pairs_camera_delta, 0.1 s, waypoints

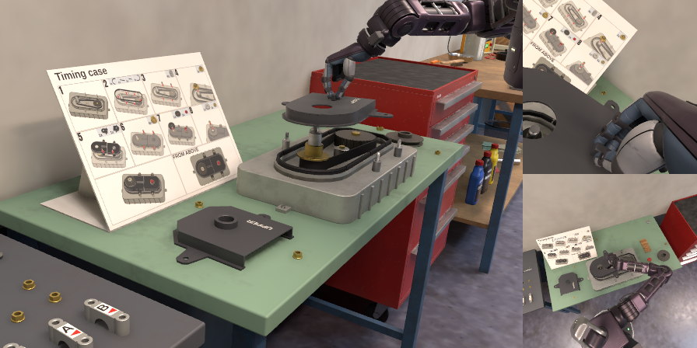R 158 -174 1253, -16 95 27, -84 -27 46, 3, tips 12 30 104, 20 45 106, 5 47 106, -8 36 47, -18 35 43. Base. Camera 455, 7 -94 -33

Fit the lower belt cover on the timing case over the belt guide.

position x=-1 y=+13 z=+7 rotation rx=+0.4 ry=+2.3 rz=+2.5 grip=-3 thumb thumb_x=+9 thumb_y=+41 thumb_z=-29 index index_x=-8 index_y=-28 index_z=-18 middle middle_x=-2 middle_y=-22 middle_z=-14 ring ring_x=+0 ring_y=-1 ring_z=+1 little little_x=+0 little_y=-1 little_z=+1 | base forward=+0 left=+1 turn_left=+0.0
